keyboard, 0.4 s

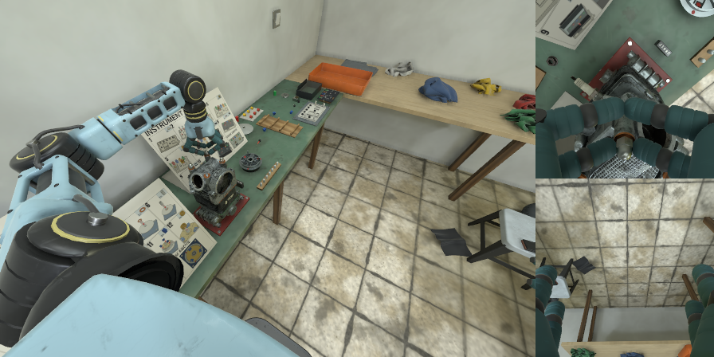R 481 328 57, 17 94 29, -85 0 52, 112, tips 19 -66 131, 19 66 131, -19 66 131, -19 -66 131. L -203 445 505, 0 100 0, 98 0 20, 0, tips 19 6 110, 19 -7 110, -19 -14 109, -19 14 109. Base. Head 31 49. Camera 1466, 0 75 66, 100 0 0

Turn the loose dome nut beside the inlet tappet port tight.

L> d4 w1 e12 thumb 0 2 1 index 0 -3 1 middle 0 -1 1 ring 0 1 1
